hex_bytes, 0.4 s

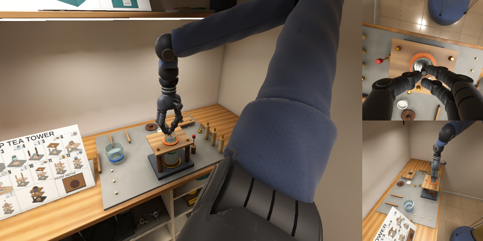R -53 440 626, -2 100 -4, -82 -3 -56, 1, tips 0 -13 176, 15 15 178, -15 7 176. Base. Head -62 32. Camera 1482, 0 53 85, 100 0 0

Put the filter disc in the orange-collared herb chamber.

803808821800800800FFF8007F27FD8007F47FC800800800800800800800800
